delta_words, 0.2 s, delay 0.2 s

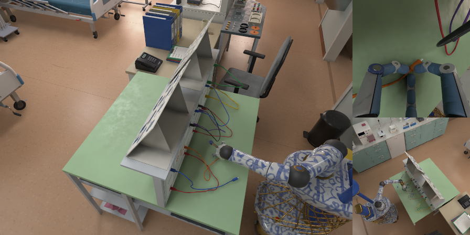R 281 1177 746, 9 83 55, 92 -27 27, 13, tips 0 -14 133, 13 7 133, -13 8 132. Base. Camera 1185, 0 75 66, 100 0 0

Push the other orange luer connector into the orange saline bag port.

R down 1 close 7t500504500i502501500m506496500 B500500500
